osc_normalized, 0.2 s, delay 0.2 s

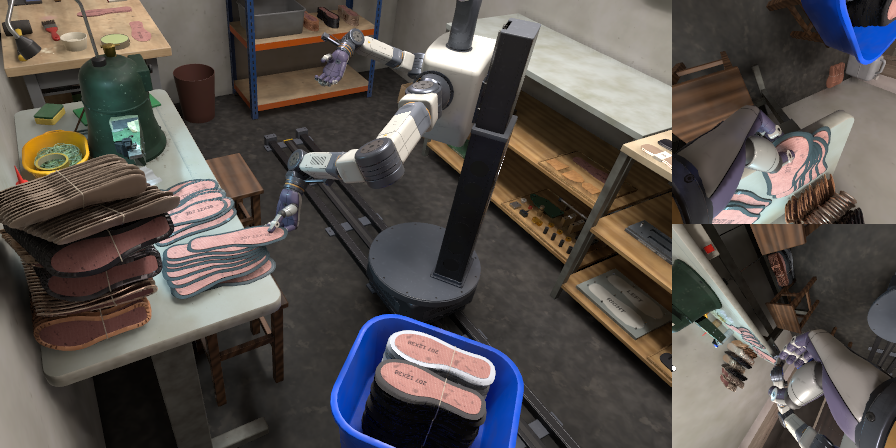R 519 -25 929, -3 95 31, 11 31 -94, 47, tips 15 16 124, 21 78 125, 4 77 125, -12 78 122, -27 80 110. L 309 655 770, 12 99 -2, 22 -1 98, 0, tips 15 -36 125, 21 -51 126, 4 -52 124, -12 -49 122, -28 -50 110. Base. Camera -250 1540 1706, 30 -70 -65, -90 -44 6

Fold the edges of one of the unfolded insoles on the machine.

[0.000, 0.000, 0.000, 0.000, 0.000, 0.000, 0.02, 0.000, 0.000, 0.000, 0.000, 0.000, 0.000, 0.000, 0.000, 0.000, 0.000, 0.000, 0.000, 0.000, 0.000, 0.000, 0.030, -0.039, 0.148, 0.000, 0.000, 0.000, 1.00, 0.000, 0.000, 0.000, 0.000, 0.000, 0.000, 0.000, 0.000, 0.000, 0.000, 0.000, 0.000, 0.000, 0.000, 0.000, 0.000, 0.000, 0.000]
